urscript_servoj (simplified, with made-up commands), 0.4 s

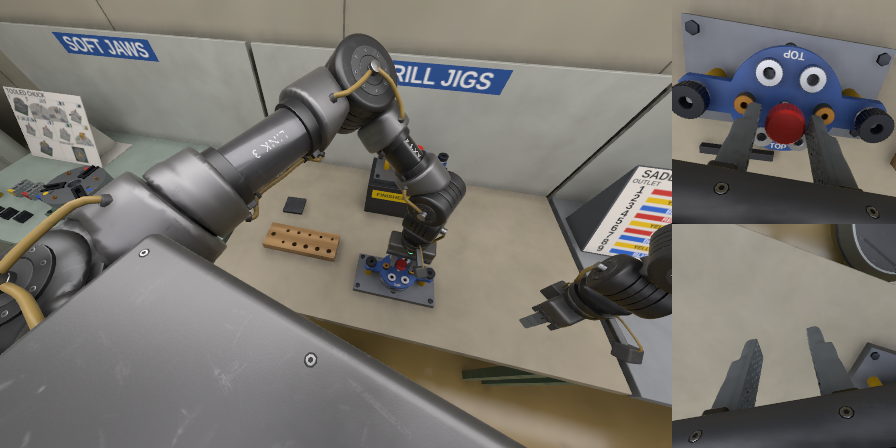R joints 98 45 -116 119 -70 -5 115, 441 -311 170, 0 0 -100, -73 68 0, 40. L joints 101 -9 -131 96 -46 7 -156, 457 0 122, 0 0 -100, -19 98 0, 40. Torso joints 826. Base. Head 28 54. Camera 115 33 712, 52 28 -81, 47 -88 0
right: servoj([1.7124, 0.7919, -2.0187, 2.0818, -1.2230, -0.0832, 2.0075])
right: rq_move(162)
left: servoj([1.7621, -0.1541, -2.2891, 1.6687, -0.8082, 0.1238, -2.7244])
left: rq_move(162)
set_torso([0.826])
set_base([0.000, 0.000, 0.0000])
set_head([0.4885, 0.9421])

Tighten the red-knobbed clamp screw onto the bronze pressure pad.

right: servoj([1.7120, 0.7907, -2.0187, 2.0803, -1.2228, -0.0829, 2.0071])
left: servoj([1.7145, -0.1191, -2.2109, 1.6546, -0.9021, 0.0925, -2.2776])
set_base([0.000, 0.000, 0.0001])
